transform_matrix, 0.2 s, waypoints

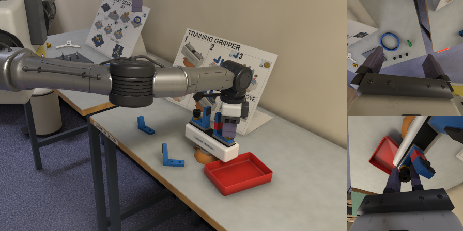R 666 -190 136, 0 -1 -100, 23 97 -1, 25. L 392 453 340, 0 0 -100, 0 -100 0, 94. Base. Camera 432 -1179 745, 6 87 -49, 100 -6 2
right matrix: -0.973 0.231 -0.001 0.666 0.231 0.973 -0.006 -0.190 0.000 -0.006 -1.000 0.136; gripper: 0.025
left matrix: 1.000 0.001 0.000 0.392 0.001 -1.000 0.000 0.453 0.000 0.000 -1.000 0.340; gripper: 0.094
base: 0.000 0.000 0.000

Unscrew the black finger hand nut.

right matrix: -0.970 -0.245 0.000 0.666 -0.245 0.970 0.003 -0.189 -0.001 0.003 -1.000 0.136; gripper: 0.017
left matrix: 1.000 0.001 0.000 0.392 0.001 -1.000 0.000 0.453 0.000 0.000 -1.000 0.341
